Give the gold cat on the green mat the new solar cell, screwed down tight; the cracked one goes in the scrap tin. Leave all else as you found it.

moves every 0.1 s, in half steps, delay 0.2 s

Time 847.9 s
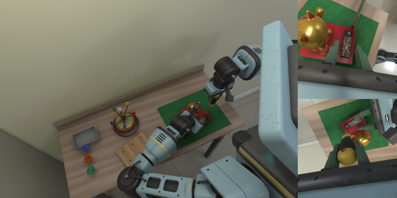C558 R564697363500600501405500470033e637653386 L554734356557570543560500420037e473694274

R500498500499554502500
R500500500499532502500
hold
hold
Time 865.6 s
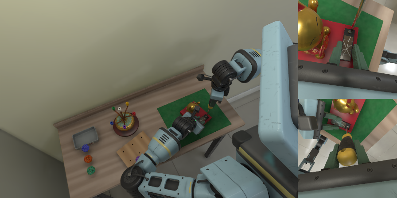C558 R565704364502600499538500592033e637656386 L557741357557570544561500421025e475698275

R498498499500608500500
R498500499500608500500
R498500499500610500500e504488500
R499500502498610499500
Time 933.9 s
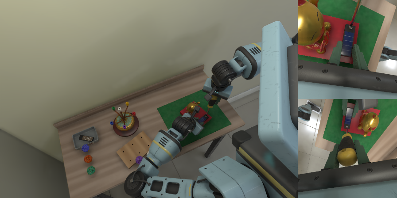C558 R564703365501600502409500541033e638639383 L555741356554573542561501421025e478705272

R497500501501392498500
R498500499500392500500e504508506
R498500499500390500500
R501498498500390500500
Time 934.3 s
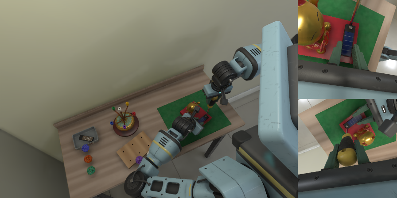C558 R563703365500600503406501465033e638642384 L555741356554573542561501421025e478705272

R501500498500392500500
R500500500502392501500
R499500497500390500500
R499500497500390500500
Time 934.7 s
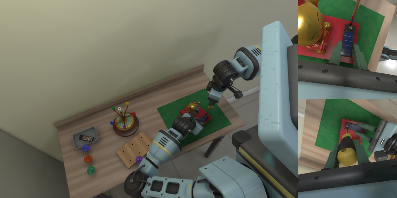C558 R563703364498600501462500407033e639645385 L555741356554573542561501421025e478705272

R501500498500390500500
R503500499502390501500e504504501
R503500499502392501500
R503500499500392500500
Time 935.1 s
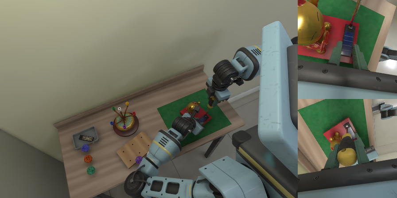C558 R564703364498600499543500410033e639649386 L555741356554573542561501421025e478705272

R502502501501390498500
R500500500500390500500
R500500500500390500500
R502500501502390501500
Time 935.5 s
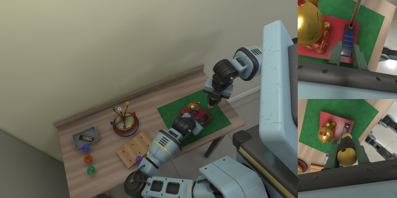C558 R564703364499600498596500471033e639650386 L555741356554573542561501421025e478704272

R502500501503392499500
R502500501501392498500
R501500503500400500500
R501500503500414500500
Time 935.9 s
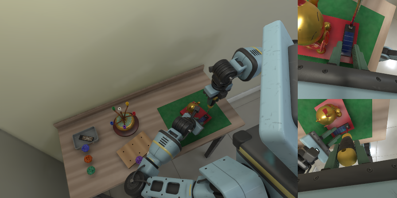C558 R564703364501600498586500551033e638653386 L555741356554573542561501421025e478704272

R500508500500448500500
R500514500
R500512500
R500506500500500500500
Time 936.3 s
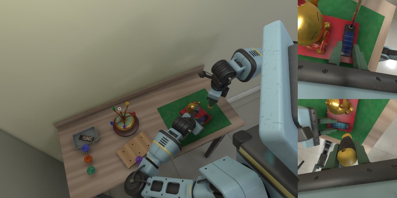C558 R564704364502600498550500587033e638655386 L555741356554573542561501421025e478704272

hold
hold
R500508500498538499500e506494502
R500508500498576499500
R499508497500598500500
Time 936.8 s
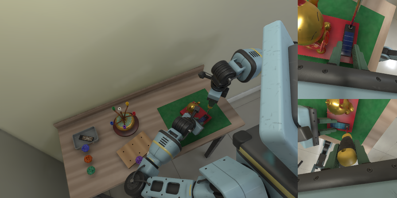C558 R564704364502600499550500587033e637655386 L555741356554573542561501421025e478704272

R499508497500606500500
R498508499497610501500
R498508499497612501500
R496508499499612502500
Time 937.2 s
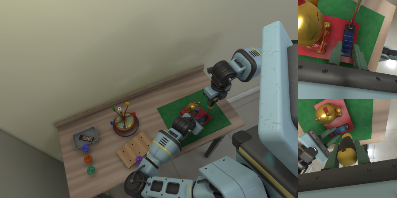C558 R564704364501600498593500538033e638653386 L555741356554573542561501421025e478705272

R496508499499610502500
R496508500499612502500e508488501
R496508500499612502500
R497506501499612502500
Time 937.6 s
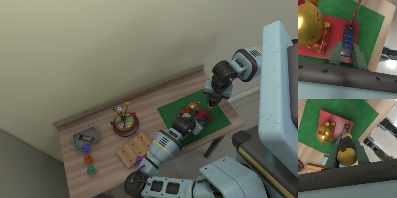C558 R564704364499600498590500457033e639652386 L555741356554573542561501421025e478705272

R497506501499612502500
R497506503499612502500
R497506503501612503500
R497506503501612503500
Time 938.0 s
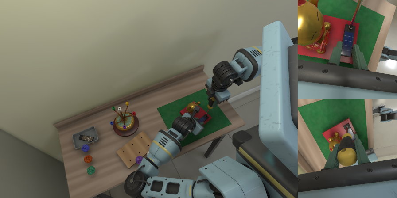C558 R564704364498600499529500404033e639649386 L555741356554573542561501421025e478705272

R497506503501612503500
R499506504501612503500e499486497
R499506504501610503500
R500506504501610503500
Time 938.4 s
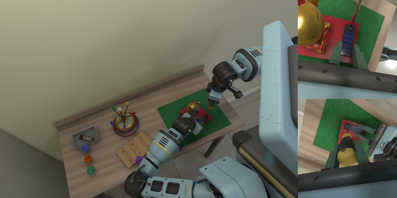C558 R564704364499600501449501414033e638647385 L555741356554573542561501421025e478705272

R500506504502612501500
R500506504502612501500e497482497
R501506503502610501500
R501506503502604501500
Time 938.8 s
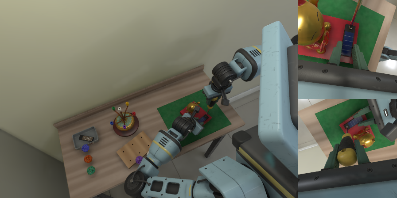C558 R564704365500600502402501479033e638645385 L555741356554573542561501421025e478705272

R501506503500590500500
R501498503500554500500
R500490500502512501500
R500490500502466501500
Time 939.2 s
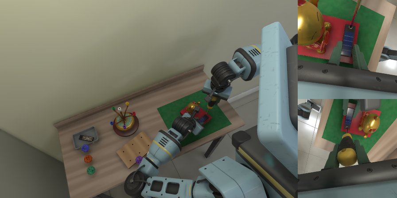C558 R564705365502600502415501552033e637642384 L555741356554573542561501421025e478705272

R498496499500430500500
R497500501500406500500
R497500501500396500500
R498500499500392500500
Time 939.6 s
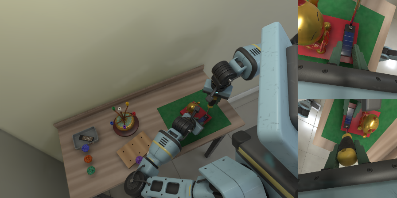C558 R564703365501600502406500534033e638642384 L555741356554573542561501421025e478705272

R498500499502392501500e501510503
R498500499502392501500
R499500497500390500500
R501500498500390500500
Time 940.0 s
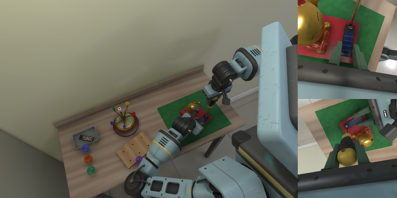C558 R563703365499600503410500456033e638645385 L555741356554573542561501421025e478705272

R501500498502390501500e506506502
R501500498502390501500
R501500498500392500500
R501502498501392498500
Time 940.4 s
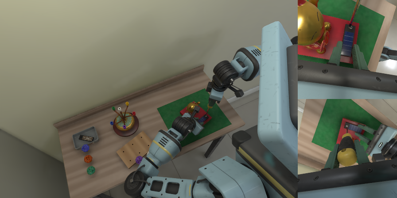C558 R563703364497600501472500404033e639648386 L555741356554573542561501421025e478704272

R501498498502390501500
R501500498500390500500
R502500501501390498500
R502500501500390500500
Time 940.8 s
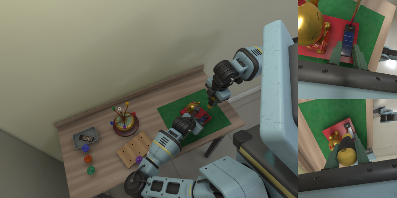C558 R563703364497600499552501415033e639650386 L555741356554573542561501421025e478704272

R502500501500390500500
R502500501502392501500
R502500501502392501500
R502500501501390498500
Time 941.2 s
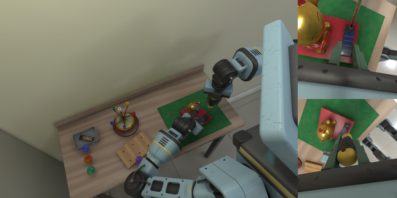C558 R564703364499600497598500481033e639653386 L555741356554573542561501421025e478704272

R502500501501392498500
R500500500500400500500
R501500503500414500500e497500501
R499508502500448500500
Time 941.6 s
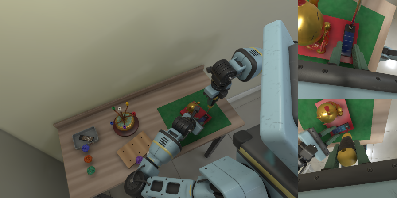C558 R564703364502600498581500559033e638655386 L555741356554573542561501421025e478704272

R500512500
R500508500
R500506500500500500500
hold
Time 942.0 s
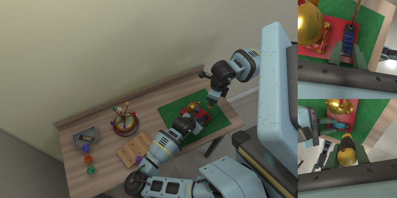C558 R564705364502600498550500587033e637655386 L555741356554573542561501421025e478705272

hold
R500506500500538500500
R500506500500576500500
R498508499497596501500
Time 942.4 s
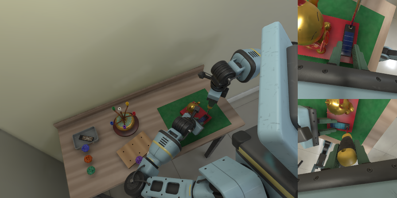C558 R564705364502600498553500585033e637655386 L555741356554573542561501421025e478705272

R498508499497606501500
R498508499499610502500e508490501
R496508499499612502500e508488501
R496508499499612502500e504496501
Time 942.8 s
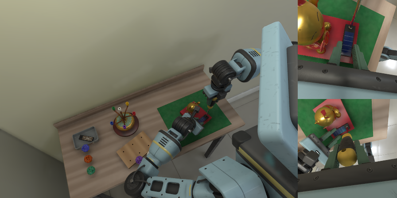C558 R564705364501600497596500528033e638655386 L555741356554573542561501421025e478705272

R496506499499612502500
R496506500499612502500
R496506500499610502500
R496506500499610502500
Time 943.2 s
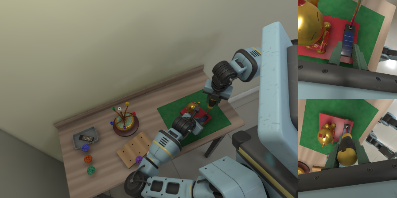C558 R564705364499600498585500447033e639653386 L555741356554573542561501421025e478705272

R497506503499612502500
R497506503499612502500
R497506503501612503500
R497506503501610503500e501486498
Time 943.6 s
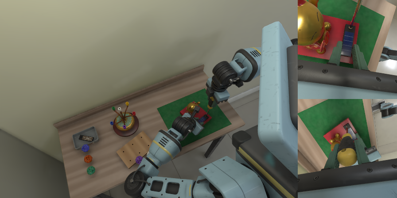C558 R564705364498600499519500402033e639651386 L555741356554573542561501421025e478705272

R499506504501610503500
R499506504501612503500
R499506504501612503500
R499506504502612501500
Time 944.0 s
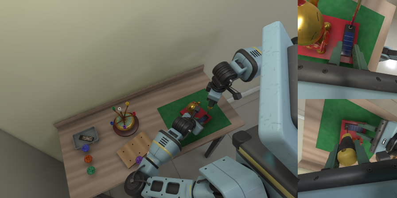C558 R564705364499600501440500420033e638649386 L555741356554573542561501421025e478705272

R499506504502612501500
R501506503502610501500
R501506503501610503500e499488497
R501506503502602501500
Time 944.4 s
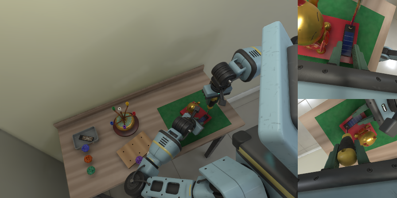C558 R564705365501600502401501490033e638647385 L555741356554573542561501421025e478705272

R501506503500588500500
R501498503500554500500
R499492502502514501500
R499490502502468501500
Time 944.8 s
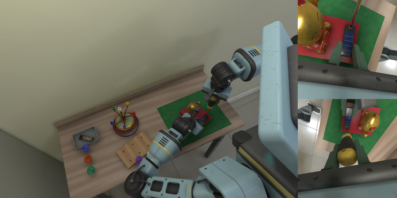C558 R564705365502600501417501555033e637645385 L555741356554573542561501421025e478705272

R498496499502430501500
R498500499500406500500
R498500499500396500500
R498500499500392500500e504504501
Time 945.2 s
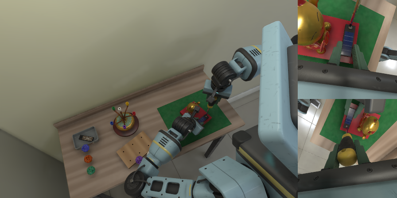C558 R564704365501600503403500526033e638645385 L555741356554573542561501421025e478705272

R498500499502390501500
R498500499502392501500
R501502498501392498500
R498498499500390500500
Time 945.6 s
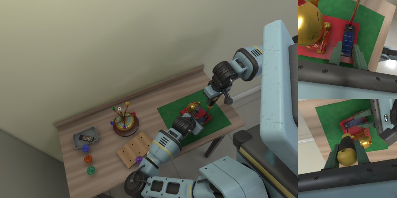C558 R563704365498600503415500447033e638646385 L555741356554573542561501421025e478704272

R498500499500390500500
R501500498502390501500
R501498498502390501500
R501500498500390500500
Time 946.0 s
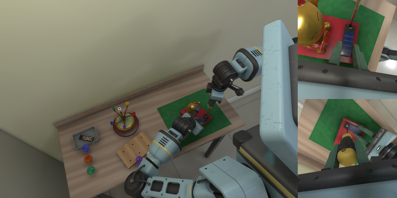C558 R563704364497600501482500402033e639650386 L555741356554573542561501421025e478704272

R501502498500392500500
R501500498500392500500
R503498499501390498500
R503500499503390499500
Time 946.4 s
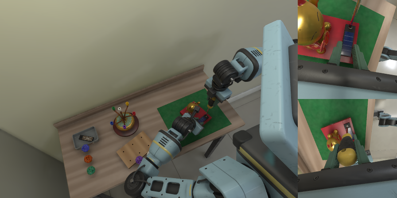C558 R563704364497600498561500421033e639652386 L555741356554573542561501421025e478704272

R502500501502392501500
R502500501500392500500
R502500501500390500500
R502500501500390500500
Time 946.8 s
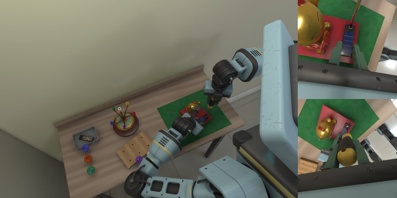C558 R564704364499600497600501491033e639654386 L555741356554573542561501421025e478704272

R501500503501392498500e492500499
R501500503503400499500
R499500502500414500500
R499504502500448500500
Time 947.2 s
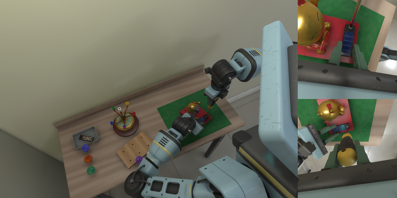C558 R564704364502600498575500567033e638655386 L555741356554573542561501421025e478705272

R500514500
R500512500
R500506500500500500500
hold
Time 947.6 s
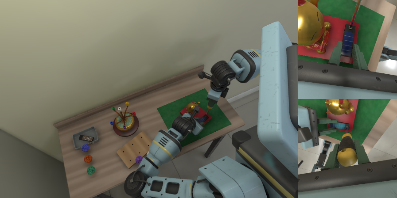C558 R564705364503600498550500587033e637657386 L555741356554573542561501421025e478705272

hold
R500506500500538500500
R500508500500576500500
R498508499499596502500e504498501
R498508499499606502500e507494503
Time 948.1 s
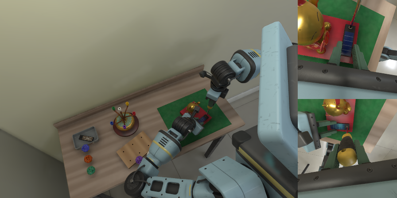C558 R564705364502600498565500576033e637657386 L555741356554573542561501421025e478705272

R498508499499610502500e506498502
R497508501499612502500e506502502
R496508500499612502500e508496501
R496508500499612502500
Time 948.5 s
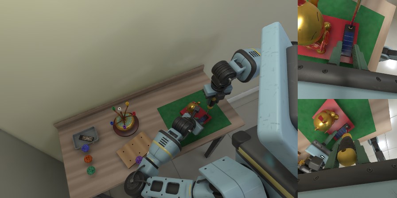C558 R564705364501600497600500508033e638655386 L555741356554573542561501421025e478705272

R496508500499612502500
R497506501499612502500
R497506501501612503500
R497506503501610503500
